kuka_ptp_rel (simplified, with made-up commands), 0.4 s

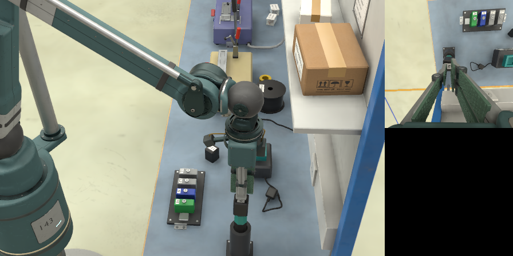R joints -16 18 117 0 90 -10, 768 210 284, 0 0 -100, -44 90 0, 11. Torso joints 108. Camera 1208 -569 1296, -45 60 -66, 82 58 -4

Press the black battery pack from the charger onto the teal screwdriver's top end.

PTP_REL {A1 0.00, A2 0.22, A3 0.48, A4 0.00, A5 0.00, A6 0.00}
GRIP(6.8)
